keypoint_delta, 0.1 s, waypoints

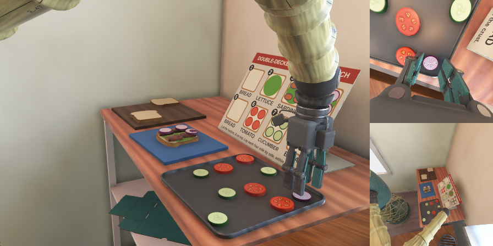R 260 348 648, 0 100 0, 85 0 52, 46. Base. Camera 394, 0 32 95, 100 0 0

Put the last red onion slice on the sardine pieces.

R499525499 B500500500
